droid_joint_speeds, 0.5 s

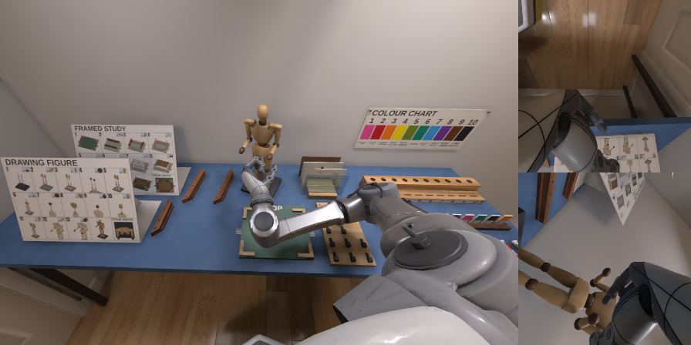R joints 33 51 -72 122 -54 -100 13, 559 -292 234, 52 -85 8, 83 53 18, 29, tips 13 20 135, 17 82 136, 7 47 80, -11 43 71. L joints -8 100 -56 130 -52 -43 -26, 431 454 137, 99 15 6, -10 26 96, 28, tips 14 -20 135, 16 -82 136, 7 -47 80, -11 -44 71. Torso joints 701. Base. Head -28 42. Camera 127 -38 646, 66 -34 -67, -46 -89 0

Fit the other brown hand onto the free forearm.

[-0.40, 0.20, 0.12, 0.30, -0.27, 0.04, -0.03, 0.72, 0.000, 0.000, 0.000, 0.000, 0.000, 0.000, 0.000, 0.000, 0.000, 0.000, 0.000, 0.000, 0.00, 0.00, 0.00, 0.00, 0.00, 0.00, 0.00, 0.73, 0.000, 0.000, 0.000, 0.000, 0.000, 0.000, 0.000, 0.000, 0.000, 0.000, 0.000, 0.000, 0.001, 0.000, 0.000, 0.000, 0.00, 0.00]
